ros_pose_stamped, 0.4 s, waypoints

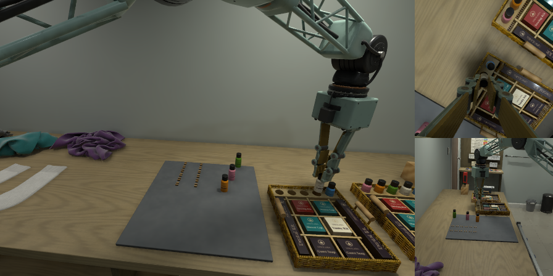R 587 -878 106, 0 1 -100, -90 -43 -1, 18. Base. Camera 7 -571 442, 92 9 -39, 10 -99 2
pose: {position: {x: 0.5874, y: -0.8779, z: 0.1055}, orientation: {x: -0.846, y: 0.533, z: 0.003, w: 0.006}}
gripper: {position: 0.0179}
base: {forward: 0.0000, left: 0.0000, turn_left: 0.000}

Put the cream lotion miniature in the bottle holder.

pose: {position: {x: 0.5887, y: -0.8772, z: 0.1015}, orientation: {x: -0.846, y: 0.534, z: 0.001, w: 0.000}}
gripper: {position: 0.0104}
